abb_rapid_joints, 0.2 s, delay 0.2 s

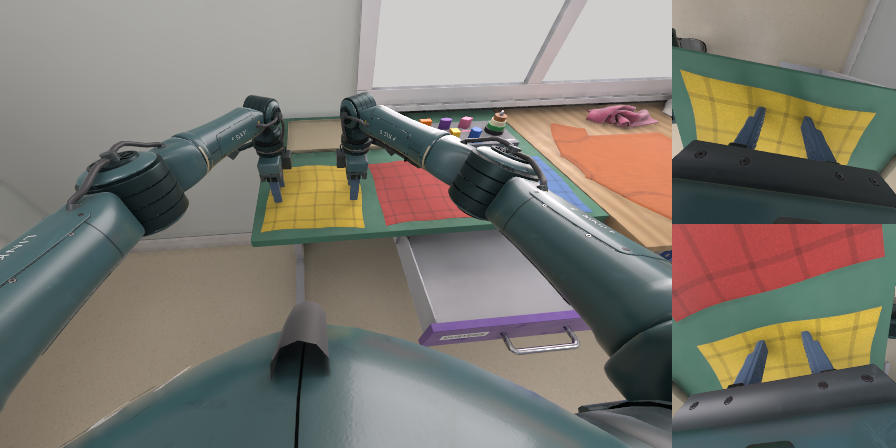R joints 76 6 -73 39 -111 88 -56, 620 -105 799, 0 1 -100, -100 5 0, 49. L joints 80 -1 -83 25 -101 84 113, 632 92 798, 0 0 -100, 100 -6 0, 51. Torso joints 318. Base. Head -6 49. Camera 107 -8 1244, 66 -7 -75, -10 -100 0
T_ROB_R: MoveAbsJ [75.7,6.2,-72.7,39.0,-110.9,88.1,-56.1], vmax, fine, tool0;
T_ROB_R: g_MoveTo 48.6;
T_ROB_L: MoveAbsJ [79.9,-0.8,-82.7,25.3,-101.2,84.0,112.6], vmax, fine, tool0;
T_ROB_L: g_MoveTo 50.8;
Set_torso [318.4];
Set_base [0.0,0.0,0.0];
Set_head [-5.7,48.6];

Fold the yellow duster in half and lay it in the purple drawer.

T_ROB_R: MoveAbsJ [75.2,5.8,-72.9,38.0,-111.0,87.4,-56.5], vmax, fine, tool0;
T_ROB_L: MoveAbsJ [79.3,-1.5,-82.8,23.9,-101.3,83.3,111.9], vmax, fine, tool0;
Set_base [-0.1,-0.2,0.0];
